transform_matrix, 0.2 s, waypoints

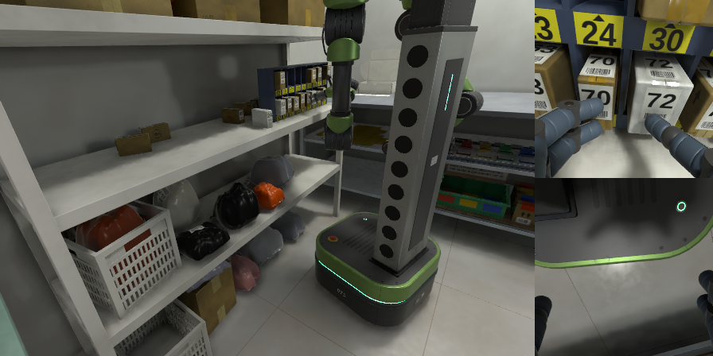R 31 -219 445, 0 0 -100, 100 0 0, 126, tips 0 -75 146, 12 74 147, -12 74 147. L 477 -57 893, 91 24 -34, 25 -97 0, 37, tips 0 27 145, 12 -26 146, -12 -26 147. Base. Camera -560 1020 1114, 74 -53 -41, -60 -80 -6
right matrix: 0.001 1.000 0.000 0.031 1.000 -0.001 0.001 -0.219 0.001 0.000 -1.000 0.445; gripper: 0.126; thumb: 0.000 -0.075 0.146; index: 0.012 0.074 0.147; middle: -0.012 0.074 0.147
left matrix: 0.334 0.251 0.908 0.477 0.083 -0.968 0.237 -0.057 0.939 -0.004 -0.344 0.893; gripper: 0.037; thumb: 0.000 0.027 0.145; index: 0.012 -0.026 0.146; middle: -0.012 -0.026 0.147
base: 0.000 0.000 0.000

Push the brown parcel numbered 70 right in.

right matrix: 0.001 1.000 0.000 0.032 1.000 -0.001 0.000 -0.219 0.000 0.000 -1.000 0.445
left matrix: 0.333 0.249 0.909 0.479 0.082 -0.969 0.235 -0.057 0.939 -0.003 -0.343 0.893; gripper: 0.038; thumb: 0.000 0.028 0.145; index: 0.012 -0.027 0.146; middle: -0.012 -0.027 0.147
